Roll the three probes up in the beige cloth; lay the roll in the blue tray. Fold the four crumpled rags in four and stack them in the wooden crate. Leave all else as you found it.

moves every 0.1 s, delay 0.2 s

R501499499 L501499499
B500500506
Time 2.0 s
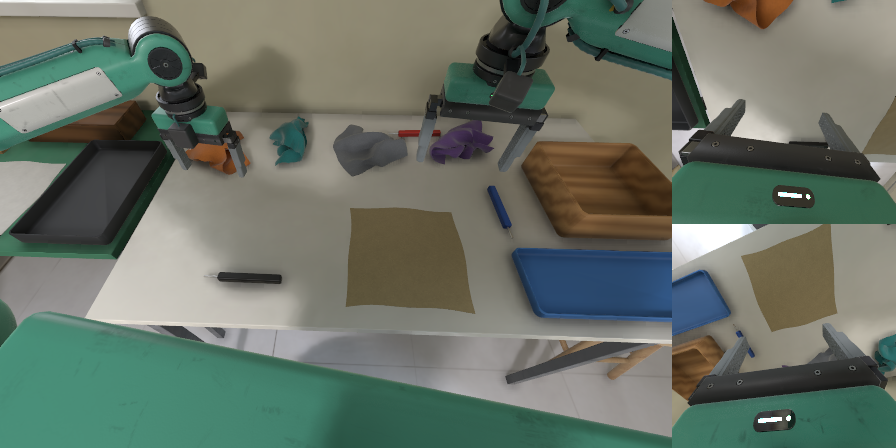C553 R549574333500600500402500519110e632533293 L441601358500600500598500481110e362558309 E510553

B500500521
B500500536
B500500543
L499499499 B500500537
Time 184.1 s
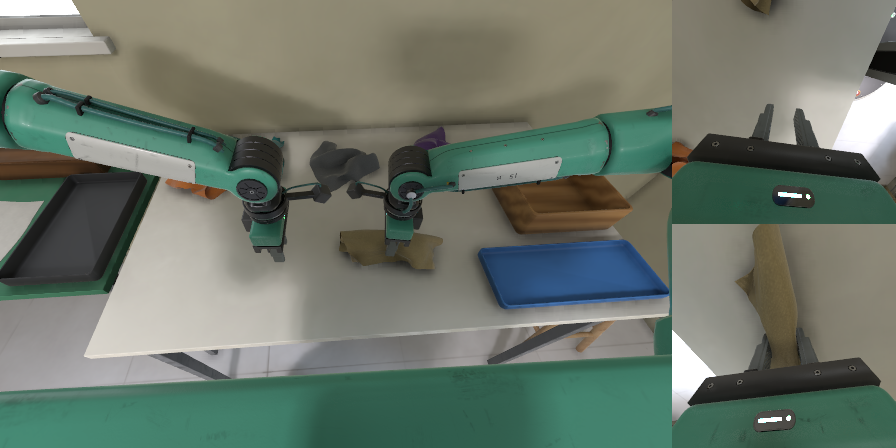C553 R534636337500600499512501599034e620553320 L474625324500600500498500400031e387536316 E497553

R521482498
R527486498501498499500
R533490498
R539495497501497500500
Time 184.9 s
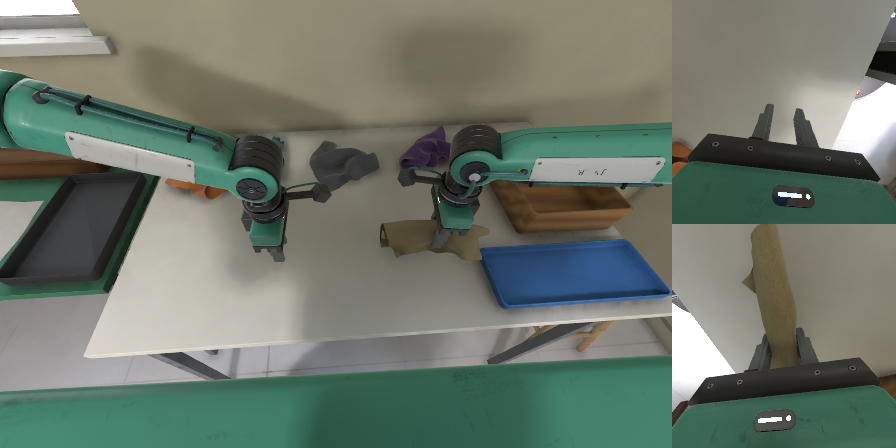C553 R562628335500600500506500600034e642550300 L474625324500600500498500400031e387536316 E497553

R543499497501497499500
R542499497501497499500
R542498497500497500500
R543497497500497500500
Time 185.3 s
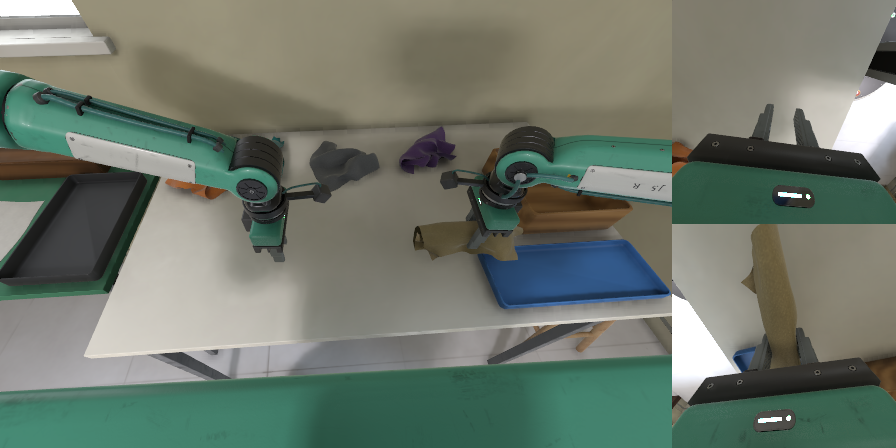C553 R580628334500600500502500600034e652552283 L474625324500600500498500400031e387536316 E497553

R543498497501498499500
R542498497501498499500
R542498497500497499500
R542498498500497500500
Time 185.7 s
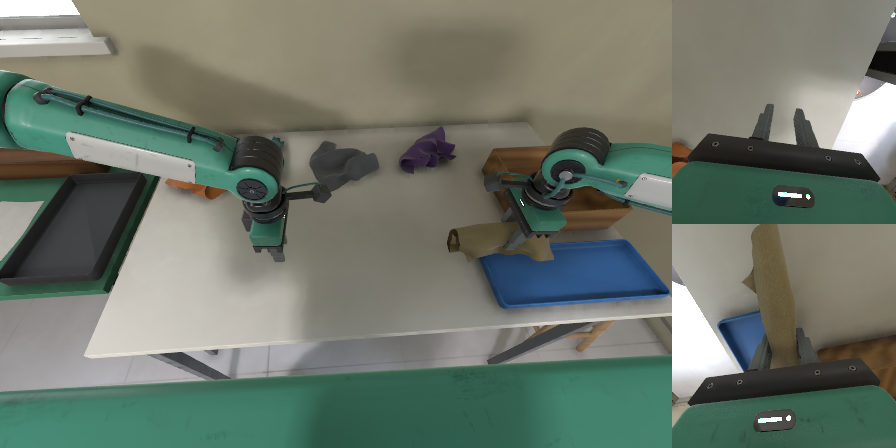C553 R599627333500600500499500600034e659555267 L474625324500600500498500400031e387536316 E497553

R542498498501497500500
R541498497501498499500
R538499497501498499500
R532501498
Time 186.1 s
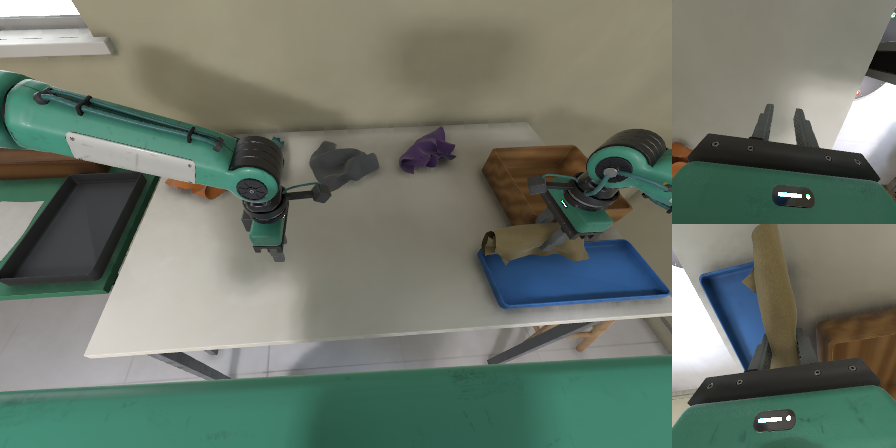C553 R616627332500600500495500600034e662558254 L474625324500600500498500400031e387536316 E497553

R528503498
R525505498
R521505498
R512502499
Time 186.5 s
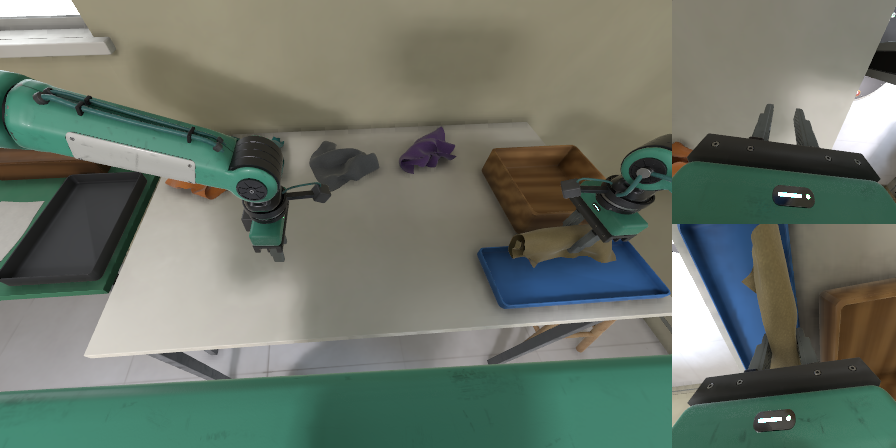C553 R628629331500600500494500600034e663559247 L474625324500600500498500400031e387536316 E497553

hold
hold
R499499499
hold
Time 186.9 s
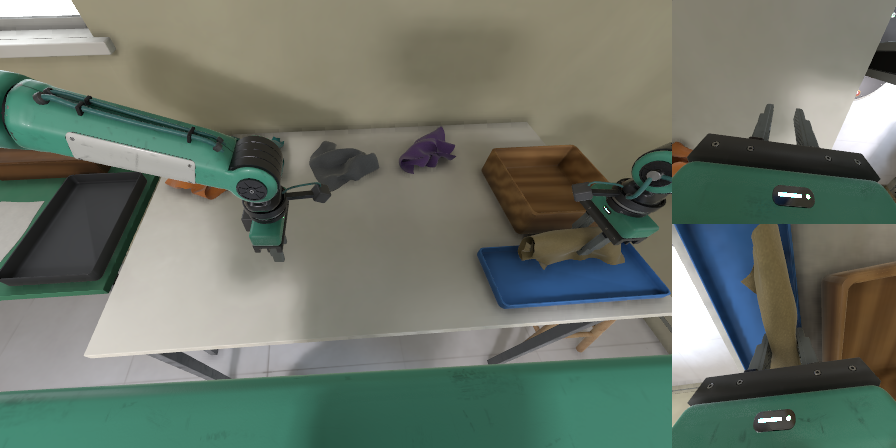C553 R631630331500600500494500600034e663560245 L474625324500600500498500400031e387536316 E497553

hold
hold
hold
hold
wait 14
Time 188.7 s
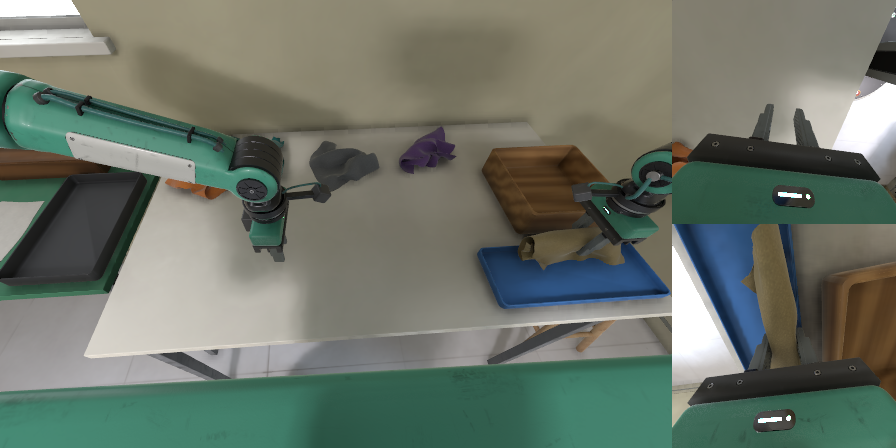C553 R631630331500600500494500600033e663560245 L474625324500600500498500400031e387536316 E497553

hold
hold
hold
hold
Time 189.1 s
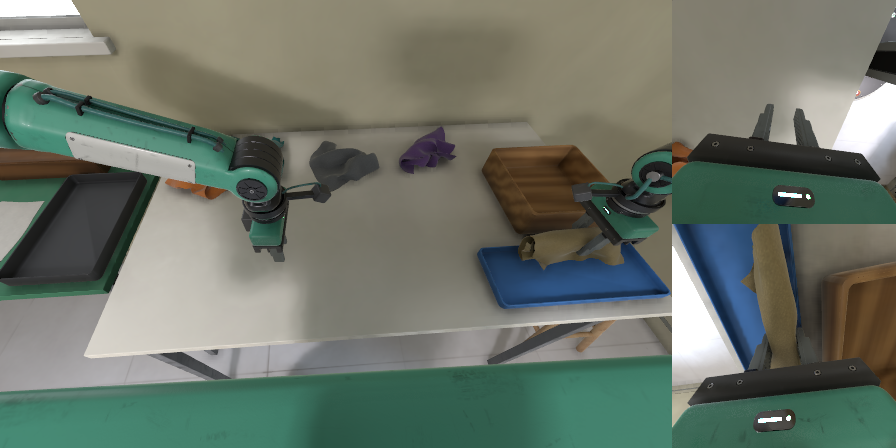C553 R631630331500600500494500600033e663560245 L474625324500600500498500400031e387536316 E497553

hold
hold
hold
hold
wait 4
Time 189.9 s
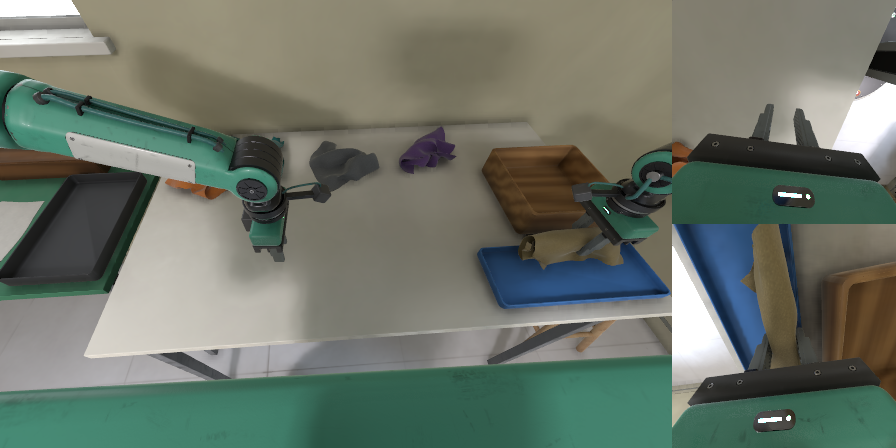C553 R631630331500600500494500600033e663560245 L474625324500600500498500400031e387536316 E497553

hold
hold
hold
hold
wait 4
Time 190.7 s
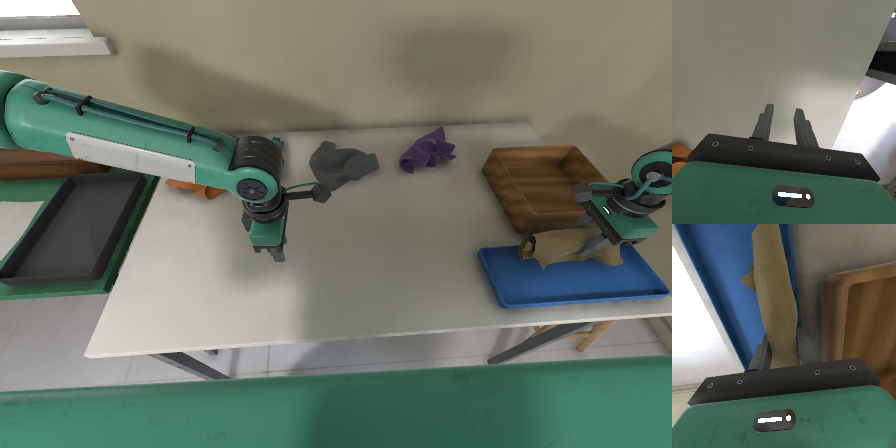C553 R631630331500600500494500600033e663560245 L474625324500600500498500400031e387536316 E497553

hold
hold
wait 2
R499503500506500500500
R499509501513500501500
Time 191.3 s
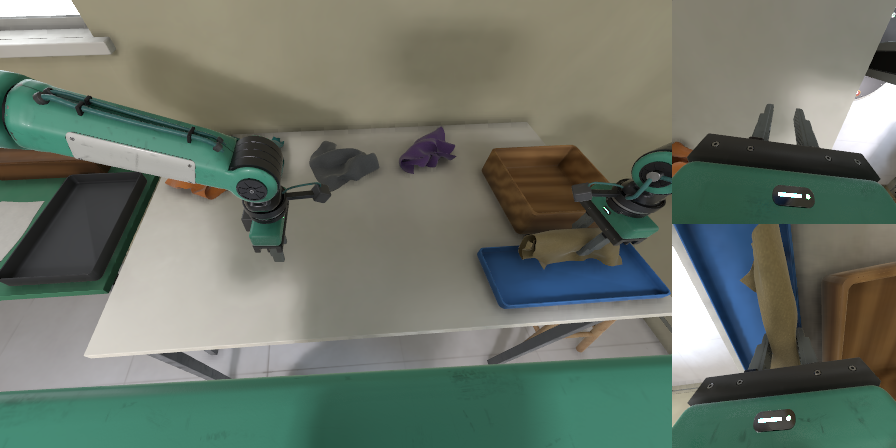C553 R631630331500600500494500600033e663560245 L474625324500600500498500400031e387536316 E497553

R499512498517500501500e500509471
R500511496517500501500e499511467
R500509493516500501500e498510465
R499507489515500502500e496508464
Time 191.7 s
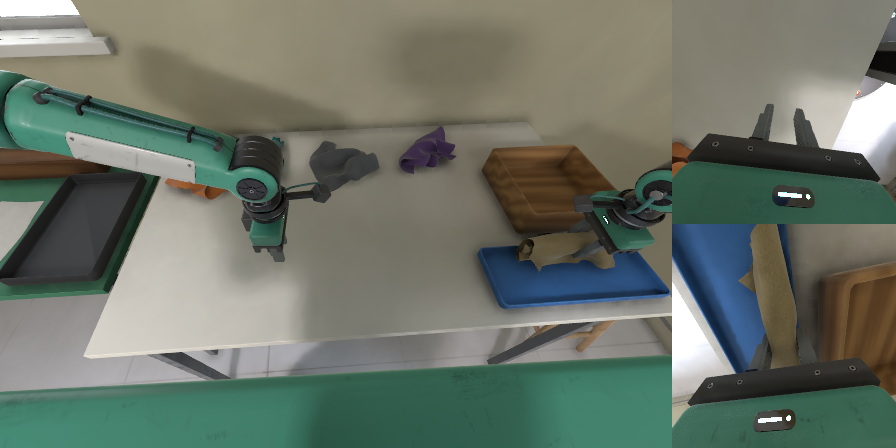C553 R631634331500598518494482598033e663562234 L474625324500600500498500400031e387536316 E497553

R499507486514500501500e495507463
R500506485512500501500e494507465
R500505485509500501500e493508471
R500503486506500501500e494505477
